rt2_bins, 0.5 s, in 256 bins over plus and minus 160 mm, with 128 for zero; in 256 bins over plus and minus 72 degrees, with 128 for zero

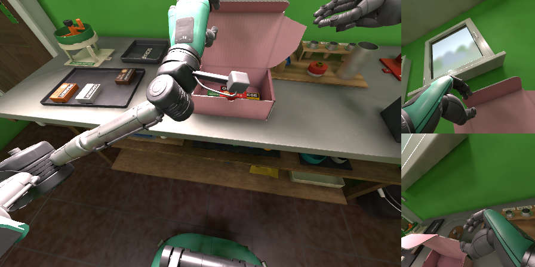R 674 -198 208, -1 91 -42, 100 0 -1, 26, tips 15 26 125, 23 67 125, 6 68 125, -10 40 66, -22 39 60. L 572 61 236, 93 -20 -29, -32 -14 -94, 26, tips 15 -27 125, 23 -70 125, 6 -68 125, -10 -41 61, -22 -39 55. Base. Head 10 41. Camera 176 15 363, 58 13 -80, 17 -98 -4

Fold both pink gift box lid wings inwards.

0 128 128 128 128 128 128 185 128 128 128 128 128 128 128 128 128 128 128 128 128 128 128 134 192 126 97 162 99 185 128 128 128 128 128 128 128 128 128 127 127 131 128 128 130 128 128 128 128 128
